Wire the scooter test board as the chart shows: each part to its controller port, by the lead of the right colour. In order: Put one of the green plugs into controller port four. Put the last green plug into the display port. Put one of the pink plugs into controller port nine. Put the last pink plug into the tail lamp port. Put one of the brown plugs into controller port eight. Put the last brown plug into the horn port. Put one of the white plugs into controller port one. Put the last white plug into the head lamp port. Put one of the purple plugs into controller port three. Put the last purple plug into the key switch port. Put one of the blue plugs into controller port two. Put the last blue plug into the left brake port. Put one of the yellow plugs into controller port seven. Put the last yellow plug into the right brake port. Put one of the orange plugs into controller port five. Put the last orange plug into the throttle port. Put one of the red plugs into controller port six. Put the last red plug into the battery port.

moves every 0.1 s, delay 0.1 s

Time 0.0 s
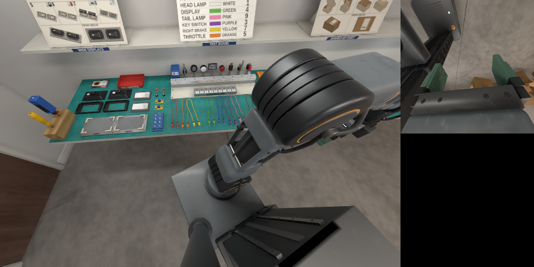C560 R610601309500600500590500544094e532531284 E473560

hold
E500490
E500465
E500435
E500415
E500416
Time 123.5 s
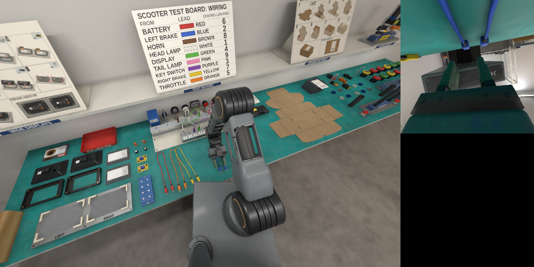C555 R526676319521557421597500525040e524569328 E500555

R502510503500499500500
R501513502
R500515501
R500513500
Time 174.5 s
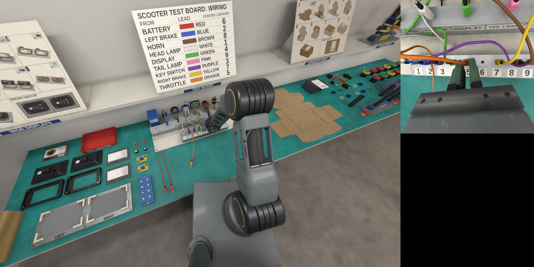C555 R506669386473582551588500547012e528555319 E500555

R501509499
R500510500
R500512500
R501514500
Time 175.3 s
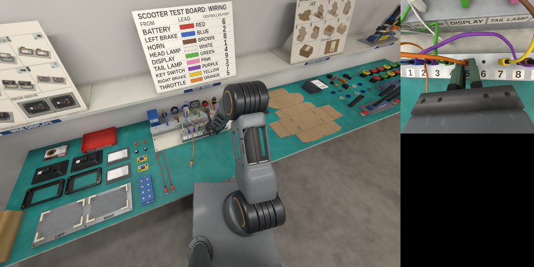C555 R507675386472580553588500547012e528560323 E500555

R501500499
R501499499
hold
R501499499
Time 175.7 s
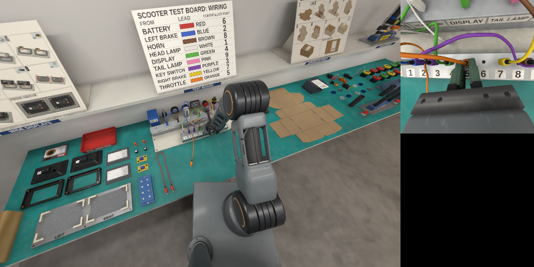C555 R507675385473581551589500546012e528559322 E500555

hold
R501499499500500500510
hold
hold
hold
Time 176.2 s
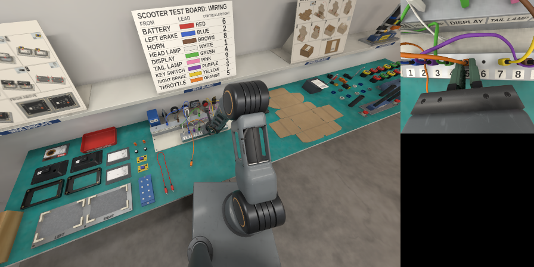C555 R507675385473581551589500547016e528559322 E500555

hold
hold
R500499500
R501495498
R503489495
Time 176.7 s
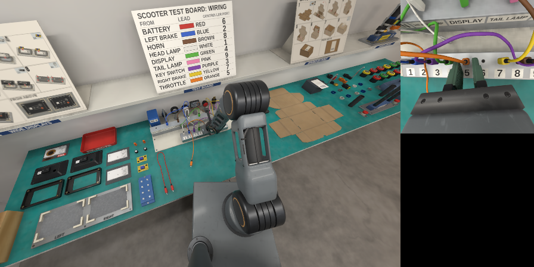C555 R507674385473581551589500546022e528559321 E500555

R506480489
R509472484499500500518
R511468479499500499500
R512471476498500499500
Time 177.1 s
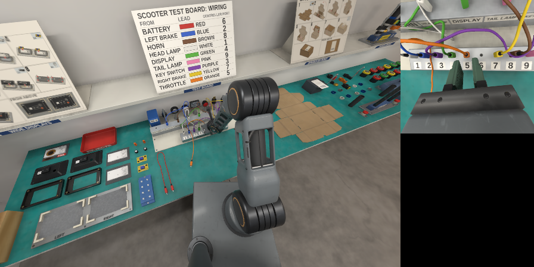C555 R509667381473582551589500546022e530552315 E500555

R511479479497500498500
R508488485495500498500
R504495491494500497500
R502499496493500497500
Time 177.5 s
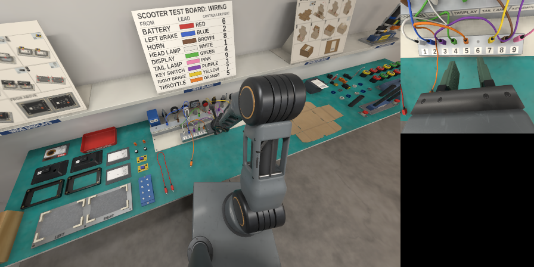C555 R513657373475584548589500546040e533544305 E500555

R501500498493499497500
R502501498493500496500
R501501498494500496500
R501501498494500496500
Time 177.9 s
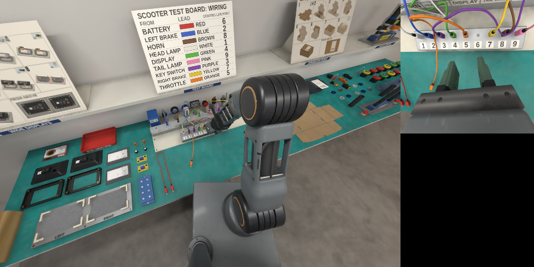C555 R514657371479589539588500547040e533543304 E500555

R502501498492500496500
R503500496489500494500
R502500493485501492500
R501500491482501490500
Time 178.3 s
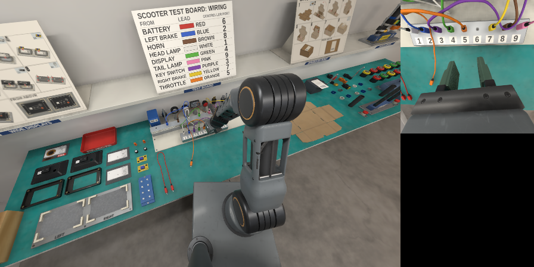C555 R515657371484594529588500547040e532544304 E500555

R500501488479502488500
R497501484477504487500
R491501478476507488500
R485501472476509489500
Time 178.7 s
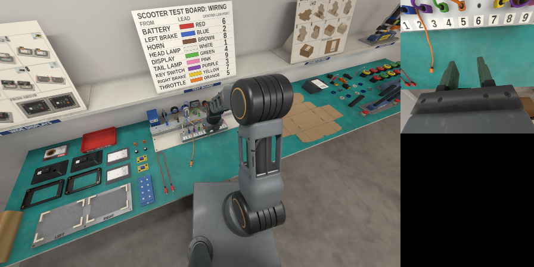C555 R514657365500600501590500544040e529547308 E500555

R478503465478512491500
R473506460479514493500
R472508457479516495500
R475509457478517496500
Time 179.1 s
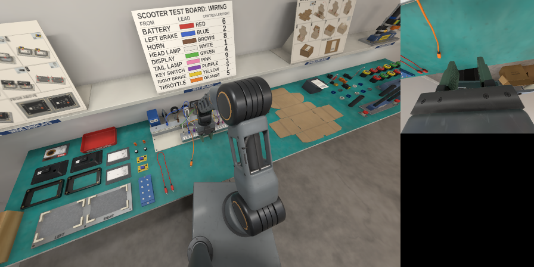C555 R506658352510594468596499529040e522551312 E500555

R477512461478516497500
R477515466477515498500
R474519472477514499500
R471522477478513500500
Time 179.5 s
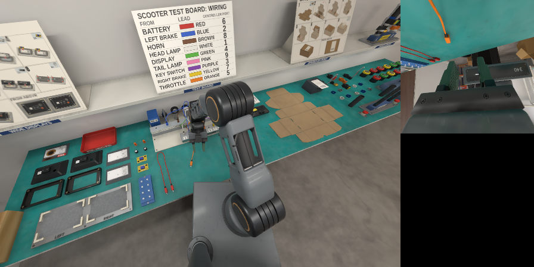C555 R496663336505579439600499507040e516558317 E500555

R474523485482510501500
R481523491486508502500
R489519496492505502500
R495513498
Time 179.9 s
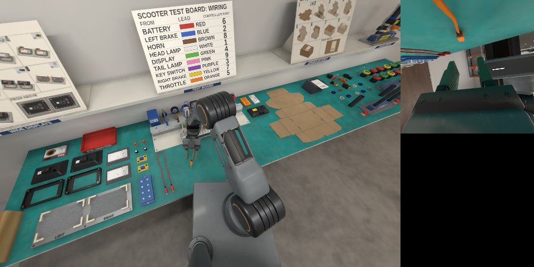C555 R486672329495560420600499493040e510572325 E500555

R499507499
R500503500
hold
hold
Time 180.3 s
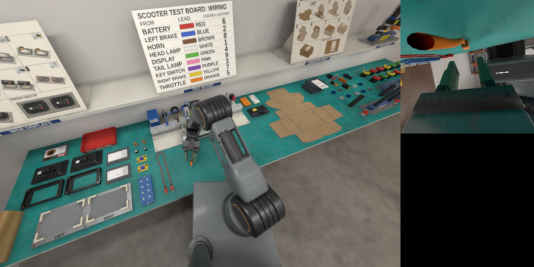C555 R485676328493558419600500491040e509576327 E500555

R502505502499501500485
R504512503499502500500
R504516502499502500500
R502516500
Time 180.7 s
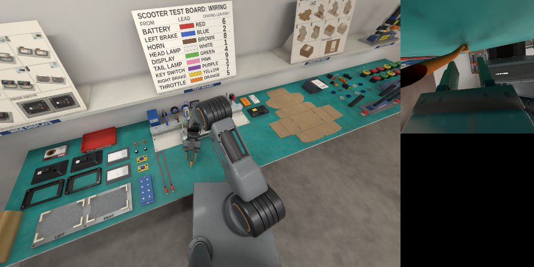C555 R485678329492557418599500490040e509578328 E500555

R500513500
R500510500
R500505500
hold
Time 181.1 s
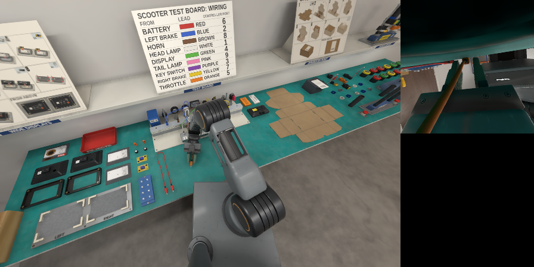C555 R486683329491557418599500489025e509583330 E500555

hold
R500501500500500500475
hold
hold
hold
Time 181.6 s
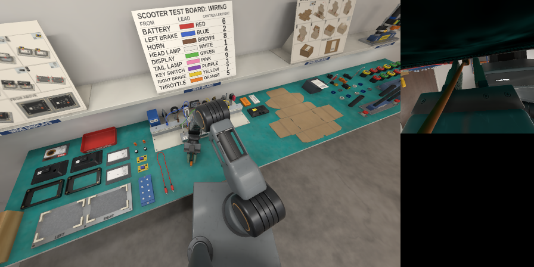C555 R486684329491557418599500489022e509583330 E500555

hold
hold
hold
hold
R501498498502500500500
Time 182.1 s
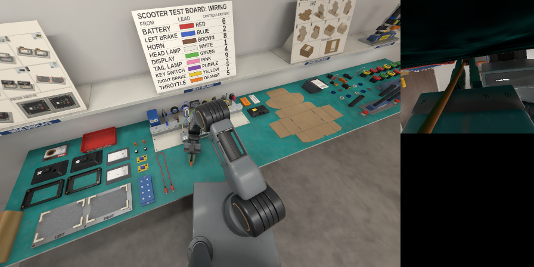C555 R486684329491557418599500489012e509583330 E500555

R502493497504499500500
R503484495506498500500
R506476495509497499500
R512469501512497499500
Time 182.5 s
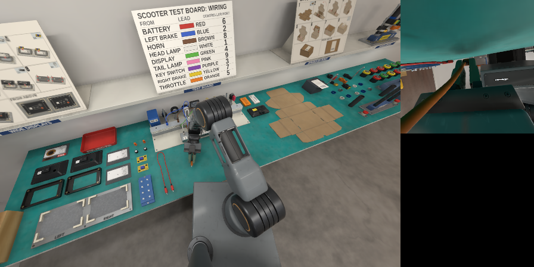C555 R487679328492562422600500490012e509578328 E500555

R519464510515496499500
R528461523517495499500
R535460532519494499500
R539460539520494499500
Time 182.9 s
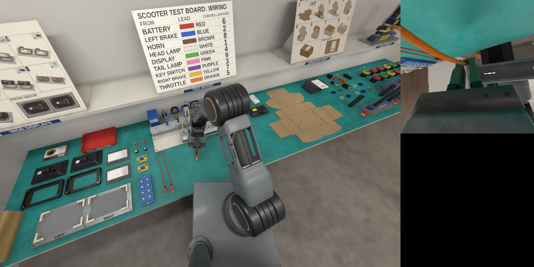C555 R496664334497578438600501496012e516560319 E500555

R541460543521493500500
R542464546521493500500
R543470548521494500500
R543480552521494501500
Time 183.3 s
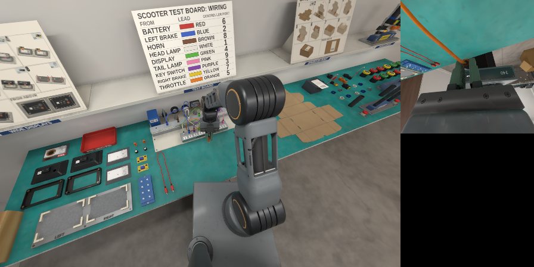C555 R513649352502593464600501506012e527548309 E500555

R544488556522493502500
R545497558522493502500
R545502559522494503500
R545504560522494503500
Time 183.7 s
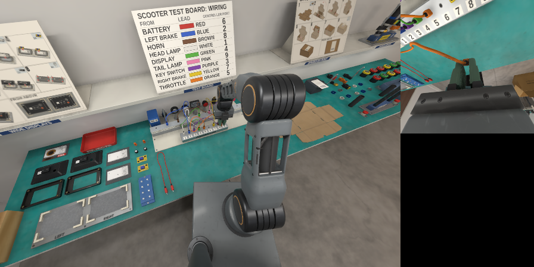C555 R531645374501600493599501515012e535546308 E500555

R545504561522494504500
R545504560521494504500
R545504560521494505500
R544504559521494505500
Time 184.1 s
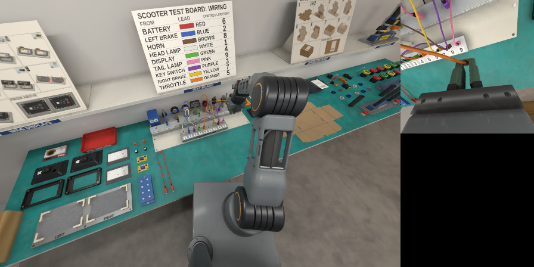C555 R549646399494597523597501524012e544551315 E500555

R542505557521494505500
R536509552518495505500
R528513545515496505500
R517520535510497503500
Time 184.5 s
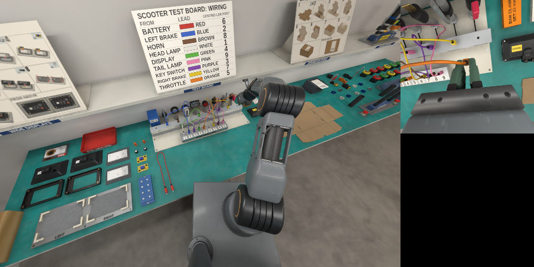C555 R565649421485587546595500531012e554563324 E500555

R509525527507499502500
R502526521
R500524516502500501500
R499518511502499501500
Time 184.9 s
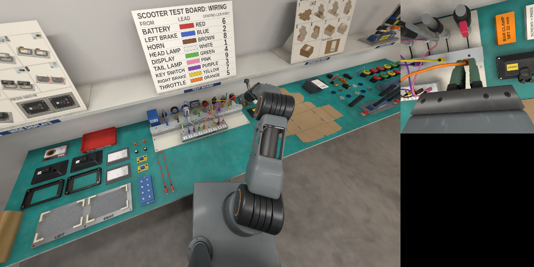C555 R569658431482583553594500533012e558576332 E500555

R500512507
hold
R500502501
hold
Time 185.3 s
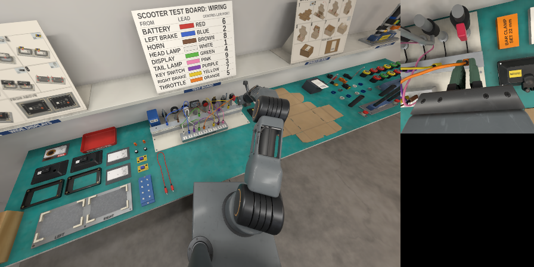C555 R569662434481582554594500534012e559582334 E500555

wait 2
R499504500
R498509500
R498511500
R499510500
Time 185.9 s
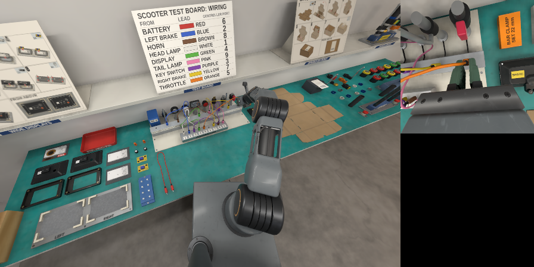C555 R568665434481582554594500534012e559583335 E500555

R500510500
R500513500
R500516500
R500517500
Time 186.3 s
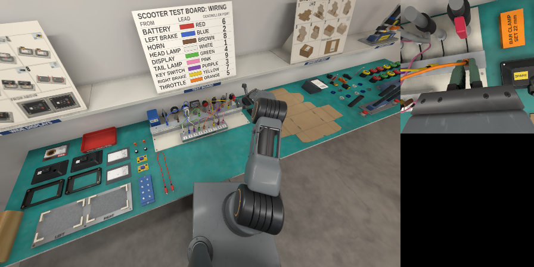C555 R568667434481581555594500534012e559585336 E500555

R500516500
R499512500
R499507500
R499501500
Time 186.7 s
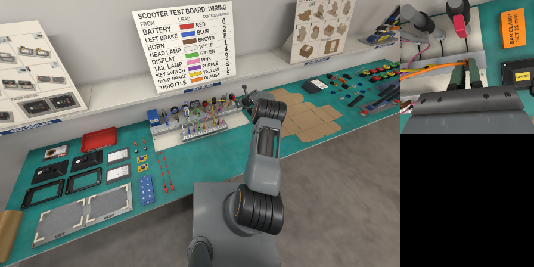C555 R568668434480581555594500534012e559586336 E500555

R499500500
hold
hold
R500500500500500500510
hold
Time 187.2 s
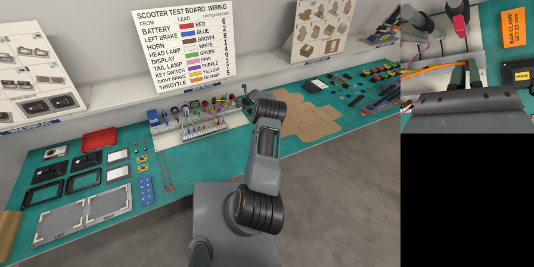C555 R568668434481582554594500534012e559585336 E500555

hold
hold
hold
hold
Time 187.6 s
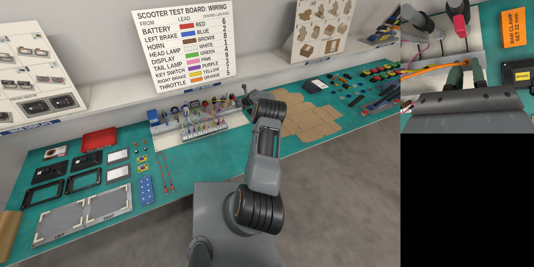C555 R568668434481582554594500534022e559585336 E500555

R500497498
R501492496
R503483491
R506475485
R506469477499500500518
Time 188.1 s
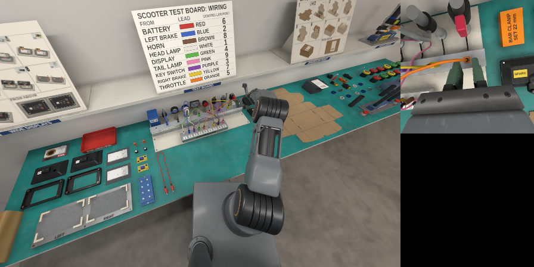C555 R569665432481582554594500534022e559582334 E500555

R504469467497500499500
R495475458494500498500
R482484450490500497500
R470493445486500495500
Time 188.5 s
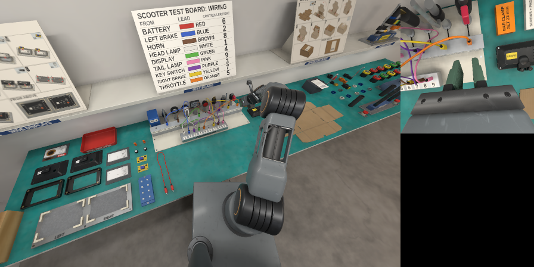C555 R570653419482584551594500533022e558565325 E500555

R461499442484501494500
R456503441482501494500
R453505442482500494500
R452507444482500494500
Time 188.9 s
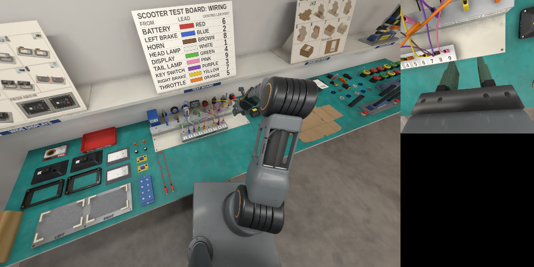C555 R555651396489594533595500532040e549551315 E500555

R450509446482500494500
R449510447481500494500
R449511447482500494500
R449511447483500494500
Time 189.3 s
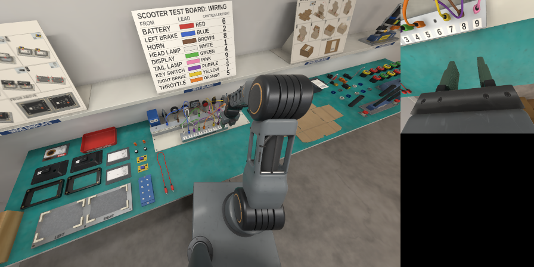C555 R534654373497600508595500533040e538546308 E500555

R449512447483499494500
R449511447482499494500
R449511446483500494500
R450510445483501495500
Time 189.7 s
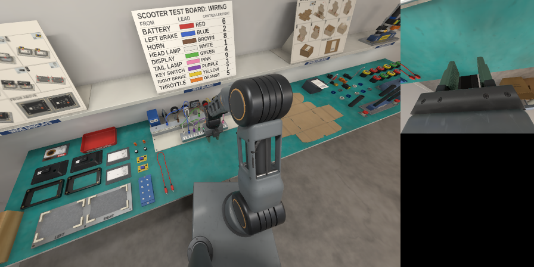C555 R513659351506599485594499533040e527546306 E500555

R451509444483500495500
R451508445482500495500
R450508445482500494500
R450508445481501494500
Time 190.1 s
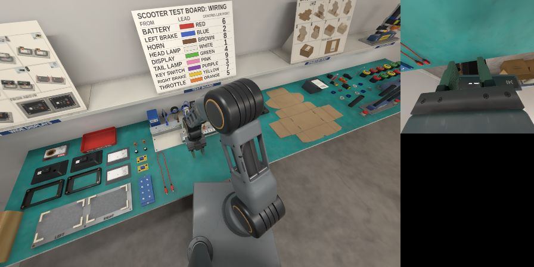C555 R493662329514592462594500533040e514549305 E500555

R449507446480500494500
R450509448479500493500
R453512451479500493500
R461517459480500494500
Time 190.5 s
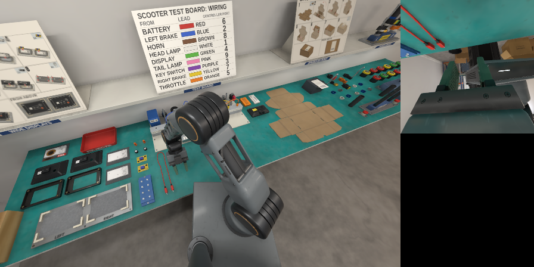C555 R473665307522576439594499533040e497558304 E500555

R472521470484500495500
R483521482489500496500
R492517491494500498500
R497511497
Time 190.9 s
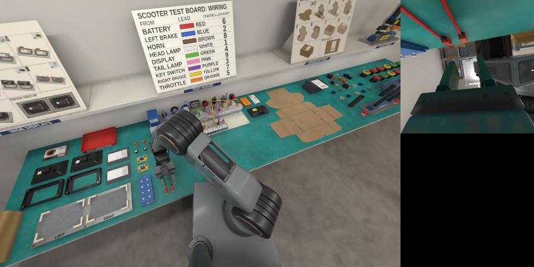C555 R461673294528559424594499534040e484573305 E500555

hold
hold
hold
R502501501500499501485
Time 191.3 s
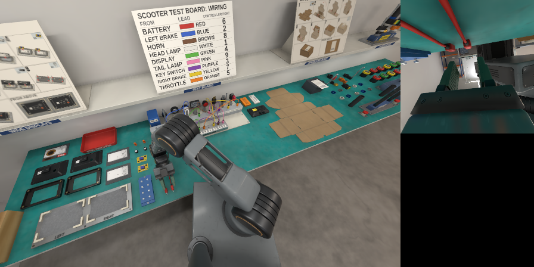C555 R460676294528557423594500534040e483576305 E500555

R504503502500498501500
R504506503500497500500
R503510503500497500500
R502514502
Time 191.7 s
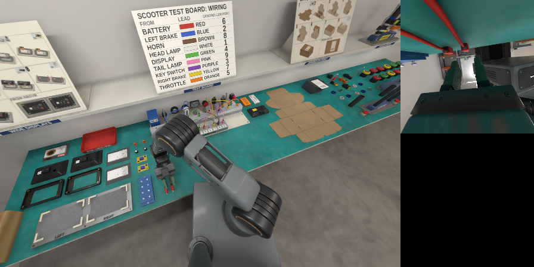C555 R461677295530557424593500537025e483577306 E500555

R501516501
R500513500
R500510500
hold
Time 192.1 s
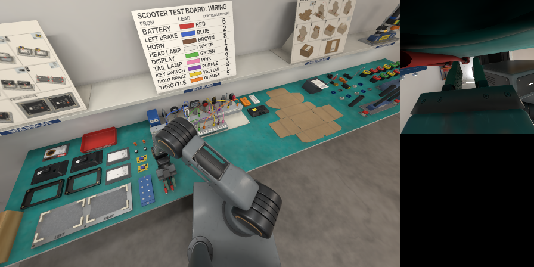C555 R461683295531557424593501538025e481582307 E500555

hold
R501502500500500500475
hold
hold
hold
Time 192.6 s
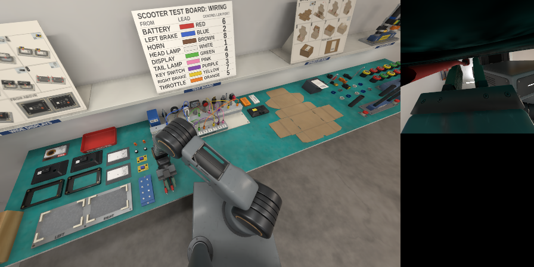C555 R461684295531557424593500538024e481582307 E500555

hold
hold
hold
hold
R498498499502500501500
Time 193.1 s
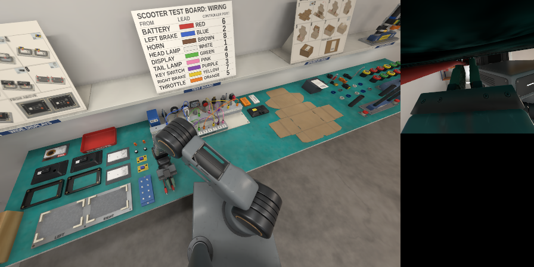C555 R462684295531557424592500538012e481582307 E500555

R498493499503500502500
R500485501505500503500
R503479504508499504500
R509474511511499505500
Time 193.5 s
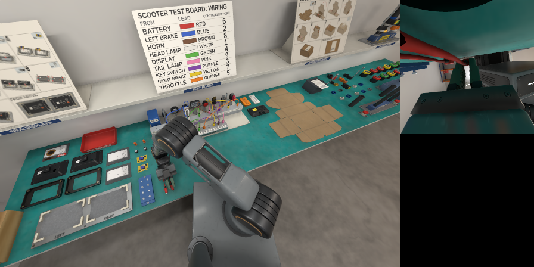C555 R462681295530561426592501538012e482578306 E500555

R517473518514499505500
R528475529516499506500
R537478536518499508500
R543481542519499508500
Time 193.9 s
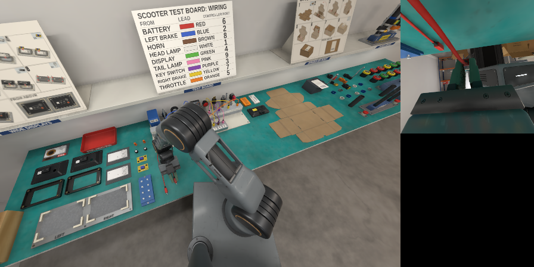C555 R468670302525576440592500539012e492562303 E500555

R546482545520498508500
R547482547520498508500
R547481548520498509500
R547481548520499509500
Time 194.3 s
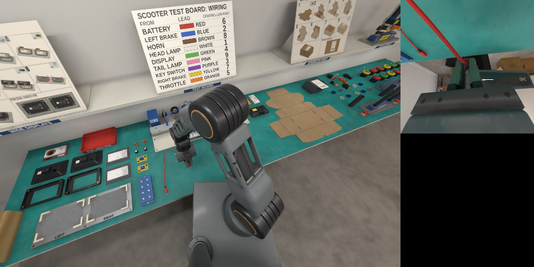C555 R487663320515592464591501541012e510548300 E500555

R547481547520499508500
R547481547520499508500
R546481548520499508500
R541487550520498509500
